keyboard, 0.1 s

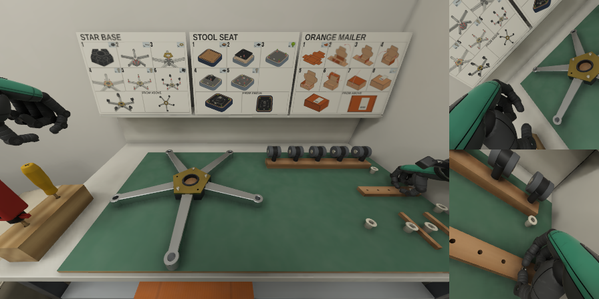R 618 411 368, -1 100 -5, 18 5 98, 1, tips 18 34 106, 19 55 107, 7 44 64, -10 42 58, -22 41 53. L -359 146 267, 0 100 0, -20 0 -98, 10, tips 17 -29 107, 18 -65 107, 7 -43 74, -10 -40 66, -21 -39 59. Base. Head 0 20. Camera 433, 0 54 84, 100 0 0

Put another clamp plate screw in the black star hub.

R> r3 x1
